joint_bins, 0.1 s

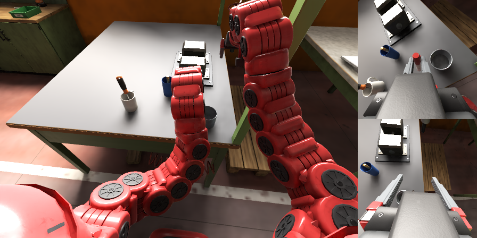R joints 38 33 -32 14 -19 -38 19, 765 -143 358, 65 -13 -75, -12 -99 7, 80. L joints -1 18 -30 25 -58 -36 -36, 709 -2 222, 68 -10 -73, -39 -88 -25, 19. Torso joints 621. Camera 161 8 663, 64 7 -77, 11 -99 0

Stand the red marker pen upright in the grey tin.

128 128 128 128 128 128 128 255 128 128 129 127 130 129 153 1 128
